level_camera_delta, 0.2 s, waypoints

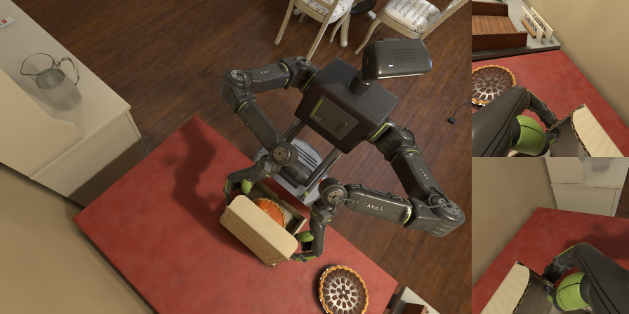R 71 789 198, -17 66 -73, -87 25 43, 1, tips 13 41 123, 24 56 125, 8 58 128, -10 41 57, -22 41 51. L 238 792 55, -70 66 -26, -53 -25 81, 2, tips 17 -39 123, 21 -55 127, 9 -56 126, -10 -41 57, -22 -41 51. Base. Camera 1005, 9 91 41, 100 -10 0

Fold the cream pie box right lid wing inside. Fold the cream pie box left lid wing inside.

R523513506496494502499t504517493i498488496m498483492r499501499l500500500 L500510524504503499498t501483493i499515494m497513494r500500500l500499499 B499501500
